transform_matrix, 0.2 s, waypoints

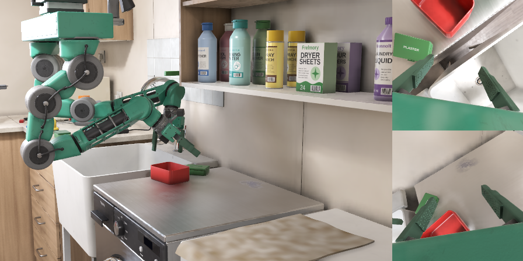R 376 -307 980, 73 -22 -64, -31 -95 -3, 104. L 387 -71 941, -24 -23 -94, -66 75 -1, 104. Base. Camera -487 -1855 1333, 49 86 -16, 87 -49 0
right matrix: 0.603 -0.312 0.734 0.376 -0.220 -0.950 -0.222 -0.307 0.767 -0.028 -0.641 0.980; gripper: 0.104
left matrix: -0.715 -0.657 -0.241 0.387 -0.617 0.754 -0.226 -0.071 0.331 -0.013 -0.944 0.941; gripper: 0.104
base: 0.000 0.000 0.000

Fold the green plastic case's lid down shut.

right matrix: 0.602 -0.313 0.735 0.376 -0.220 -0.949 -0.224 -0.307 0.768 -0.026 -0.640 0.980
left matrix: -0.714 -0.654 -0.250 0.384 -0.616 0.756 -0.221 -0.069 0.334 -0.003 -0.943 0.942
